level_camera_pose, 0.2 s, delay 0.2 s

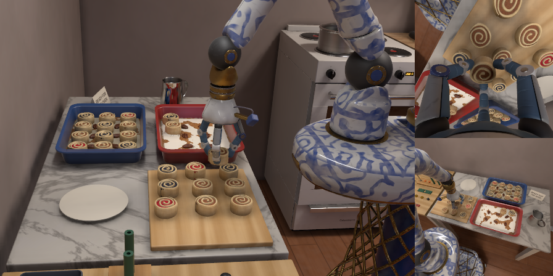R 54 524 1060, 1 100 -1, -94 0 -35, 41, tips 0 -29 146, 24 14 146, -25 14 146. Base. Camera 631, 2 41 91, 100 -5 0
R514631515501600499406500465041t500500500i500500500m500500500 B500500500

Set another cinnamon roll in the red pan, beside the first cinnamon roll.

R501631542501600500404501472038t500501500i498499499m502498499
